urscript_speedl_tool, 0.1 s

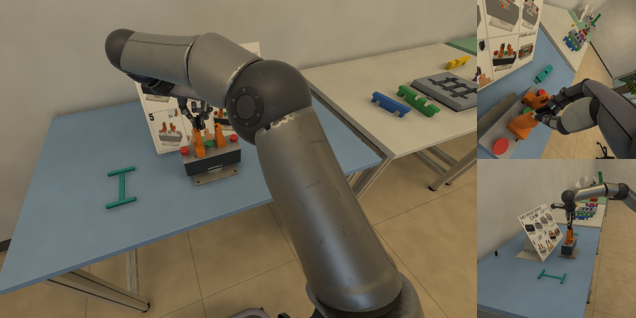R -103 328 426, 2 100 -1, 94 -1 35, 8, tips 13 27 104, 20 48 105, 5 48 105, -9 36 46. Base. Head -20 49. Camera 538, 0 75 66, 100 0 0

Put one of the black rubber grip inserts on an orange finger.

speedl(in_tool([-0.001, 0.011, -0.001, 0.03, 0.18, -0.09]), a=5)
rq_move(255)
set_thumb([0.000, 0.000, 0.000])
set_index([0.000, 0.000, 0.000])
set_middle([0.000, 0.000, 0.000])
set_ring([0.000, 0.000, 0.000])
set_base([0.000, 0.000, 0.00])
set_head([0.00, 0.00])
